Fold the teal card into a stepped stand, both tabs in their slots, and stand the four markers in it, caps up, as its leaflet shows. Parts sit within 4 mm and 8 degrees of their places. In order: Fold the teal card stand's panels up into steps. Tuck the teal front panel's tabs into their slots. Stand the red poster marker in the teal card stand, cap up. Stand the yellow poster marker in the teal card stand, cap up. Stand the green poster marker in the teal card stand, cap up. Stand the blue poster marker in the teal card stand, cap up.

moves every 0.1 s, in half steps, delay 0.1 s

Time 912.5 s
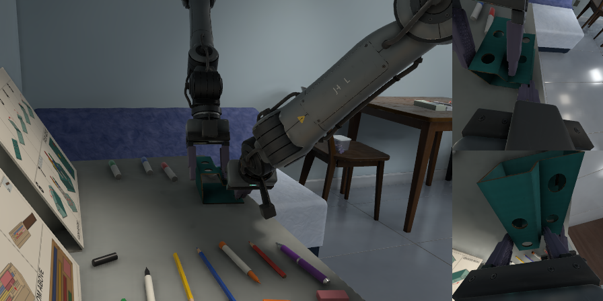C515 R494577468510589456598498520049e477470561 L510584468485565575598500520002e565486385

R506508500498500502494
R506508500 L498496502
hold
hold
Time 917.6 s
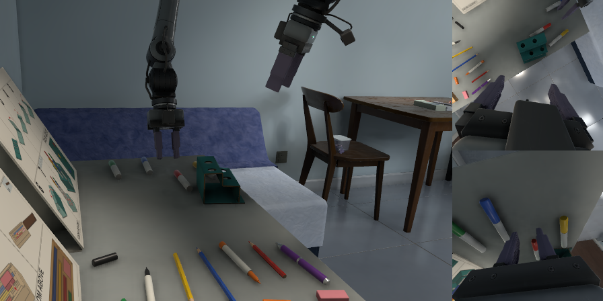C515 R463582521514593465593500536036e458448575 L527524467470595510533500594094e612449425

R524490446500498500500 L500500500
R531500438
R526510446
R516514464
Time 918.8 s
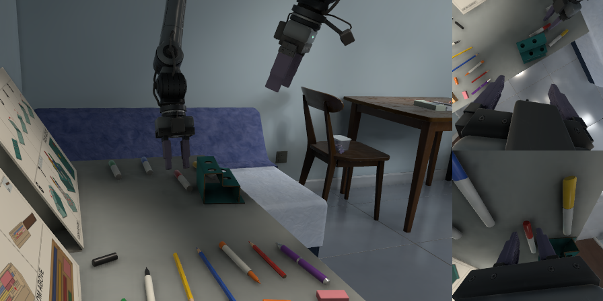C515 R473586503514592465593500536036e463458569 L527524467470595510534500594094e612449425

R502516498
hold
hold
hold
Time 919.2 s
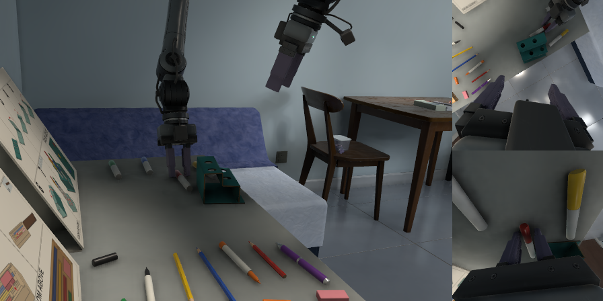C515 R473589502514593465593500537016e464460568 L527524468470595510533500594094e612449425

hold
R500496500
R500472500
R500442500502502498500
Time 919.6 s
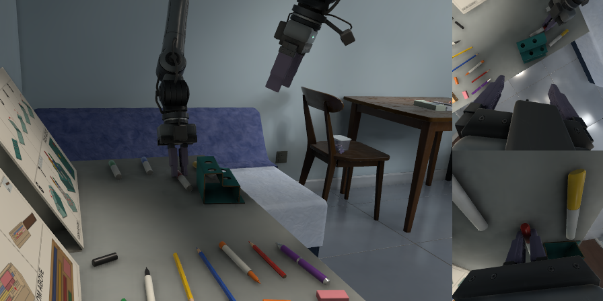C515 R473587502514593465593500536015e463458569 L527524467470595510533500594094e612449425

R502412498506508492500
R506392492510516484500
R514394484518532472500
R522410476526548458500
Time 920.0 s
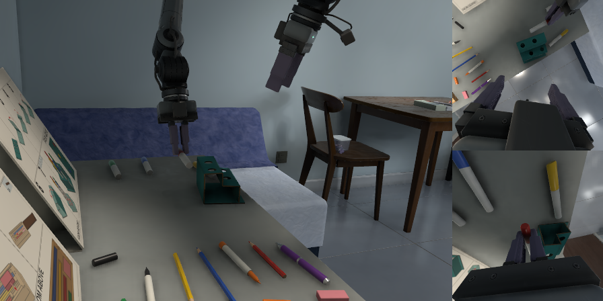C515 R474567501518593469596490527015e457446576 L527524468470595510533500594094e612449425

R526436470532558450500
R526460470536560448500
R528472468536560446500
R528476466536560446500
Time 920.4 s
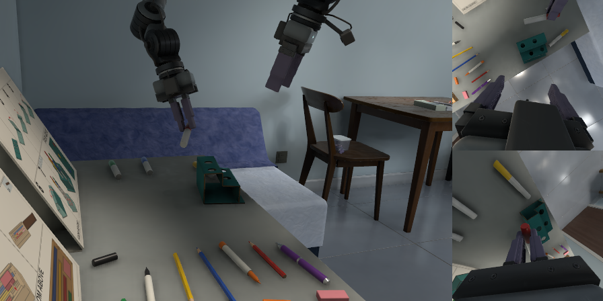C515 R480554495540589478587455479015e454451571 L527524468470595510533500594094e612449425

R526476464536560446500
R526474464536560448500
R526474464534560448500
R526474462534560448500
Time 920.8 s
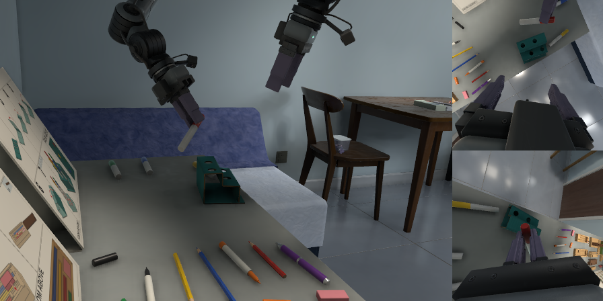C515 R486549488563574476545440434015e455459565 L527524467470595510533500594094e612449425

R524474462536560448500
R522474462536560448500
R522476462534560448500
R520476460534560450500
